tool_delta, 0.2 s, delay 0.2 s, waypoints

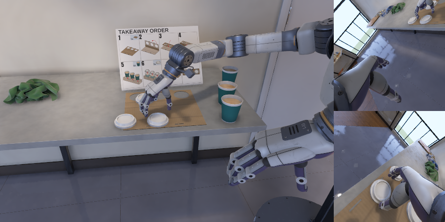R -36 465 762, 0 100 0, -91 0 -40, 84, tips 15 -2 124, 24 96 125, 6 96 125, -10 40 66, -22 39 60. L 184 327 297, -1 100 0, 96 1 -30, 96, tips 15 12 123, 21 -106 124, 4 -106 125, -13 -107 122, -28 -104 102. Base. Camera 1279, 0 52 85, 100 0 0

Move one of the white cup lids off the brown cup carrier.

R500500515499501501501t500500500i500500500m500499500r500500500l500500500 L501500500499500500500 B500500500
